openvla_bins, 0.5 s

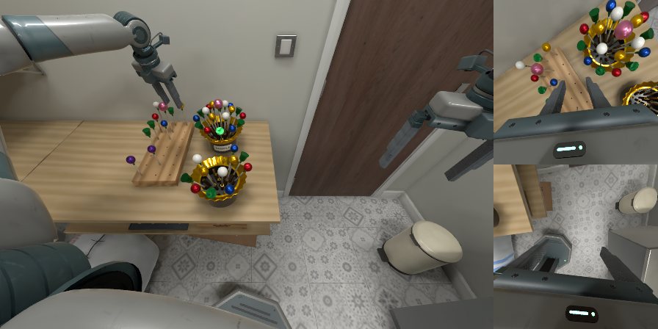R 395 7 419, 0 66 75, 96 21 -18, 128. L -295 -247 720, 6 45 89, 92 33 -23, 51. Base. Camera 644, 0 -67 -75

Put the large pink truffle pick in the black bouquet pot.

128 128 128 128 128 128 255 65 93 189 133 123 106 102 128 128 128
